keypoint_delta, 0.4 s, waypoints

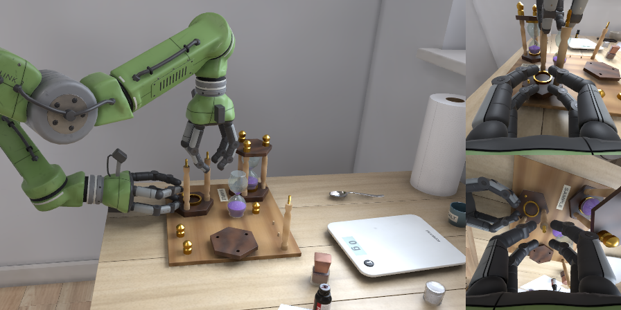R -34 381 815, 0 100 0, 90 0 44, 21, tips 18 -18 146, 18 19 146, -18 17 146, -18 -16 146. L -109 458 811, 95 17 26, 27 -1 -96, 13, tips 18 15 146, 18 -15 146, -18 -15 147, -18 15 147. Base. Camera 506, 1 41 91, 100 -4 0

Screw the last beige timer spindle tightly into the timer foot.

R504495499503500500494501498t500499500i500499500m500500500r500499500 L499507503499505496497505505i500499501m500498502r500501501 B500500500
